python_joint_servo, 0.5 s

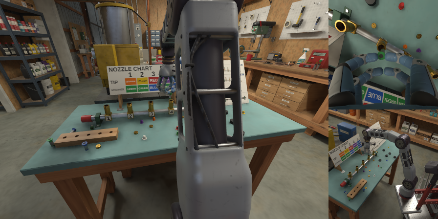R joints 41 19 84 0 76 -126, 740 -360 131, 0 0 -100, 9 100 0, 13, tips 18 -18 132, 18 11 131, -18 8 130, -18 -8 130. Torso joints 225. Base. Head -47 27. Camera 312 123 366, 61 -65 -46, -73 -68 0
arm.servo_j([0.711, 0.339, 1.470, 0.004, 1.332, -2.196])
arm.gripper.move(0.013)
arm.move_thumb(0.018, -0.018, 0.132)
arm.move_index(0.018, 0.011, 0.131)
arm.move_middle(-0.018, 0.008, 0.130)
arm.move_ring(-0.018, -0.008, 0.130)
torso.move(0.225)
base.move(0.000, 0.000, 0.000)
head.move(-0.818, 0.480)

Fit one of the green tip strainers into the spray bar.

arm.servo_j([0.669, 0.311, 1.562, -0.107, 1.230, -2.119])
arm.gripper.move(0.000)
arm.move_thumb(0.018, -0.016, 0.130)
arm.move_index(0.018, 0.008, 0.130)
arm.move_middle(-0.018, 0.009, 0.131)
arm.move_ring(-0.018, -0.009, 0.130)
